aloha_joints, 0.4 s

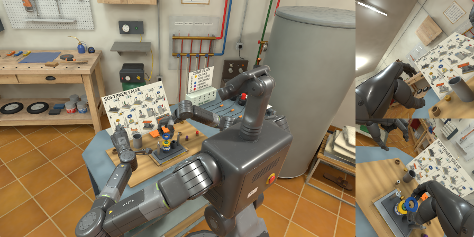R joints 55 14 -54 109 31 -97 42, 461 11 154, 1 -2 -100, 93 37 0, 37, tips 15 19 125, 24 71 126, 6 70 125, -10 43 56, -22 42 51. L joints 33 61 -50 118 -24 -36 87, 541 231 178, 75 -16 -64, -63 13 -77, 72, tips 15 -3 124, 24 -90 126, 6 -90 125, -10 -41 66, -21 -39 59. Torso joints 346. Base. Camera -308 538 908, 65 -51 -57, -60 -80 3
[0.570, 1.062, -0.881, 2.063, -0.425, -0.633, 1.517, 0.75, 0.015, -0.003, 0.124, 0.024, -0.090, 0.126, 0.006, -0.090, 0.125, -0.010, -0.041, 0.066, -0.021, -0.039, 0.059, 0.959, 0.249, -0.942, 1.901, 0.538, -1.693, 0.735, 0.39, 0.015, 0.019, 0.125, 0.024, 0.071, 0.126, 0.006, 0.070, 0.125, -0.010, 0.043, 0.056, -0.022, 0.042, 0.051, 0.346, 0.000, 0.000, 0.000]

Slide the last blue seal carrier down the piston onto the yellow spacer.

[0.570, 1.062, -0.881, 2.063, -0.424, -0.633, 1.517, 0.75, 0.015, -0.003, 0.124, 0.024, -0.090, 0.126, 0.006, -0.090, 0.125, -0.010, -0.041, 0.066, -0.021, -0.039, 0.059, 0.905, 0.263, -0.985, 1.884, 0.481, -1.632, 0.733, 0.23, 0.016, 0.036, 0.121, 0.023, 0.062, 0.124, 0.006, 0.063, 0.123, -0.010, 0.042, 0.056, -0.021, 0.041, 0.051, 0.346, 0.000, 0.000, 0.000]
